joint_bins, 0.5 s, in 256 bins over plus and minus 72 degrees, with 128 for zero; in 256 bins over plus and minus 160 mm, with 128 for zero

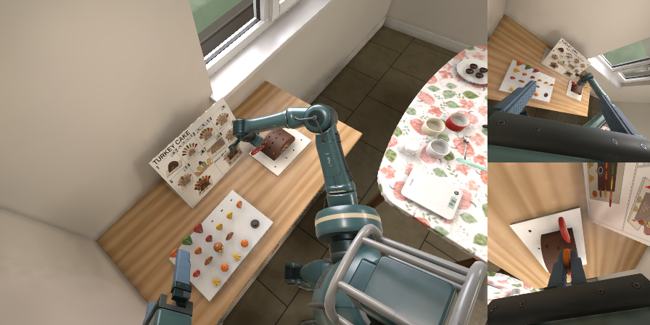R joints -20 119 -13 86 -77 74 128, 323 -633 138, -26 -30 -92, 75 -66 0, 8. L joints 129 8 -55 44 -67 95 -144, 449 -24 651, 22 -74 -63, -51 -64 57, 110. Torso joints 378. Base. Camera 284 -4 1114, 9 -47 -88, -100 -4 -8

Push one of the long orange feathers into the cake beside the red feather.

127 126 127 127 127 126 127 14 128 128 128 128 128 128 128 255 128 128 128 128
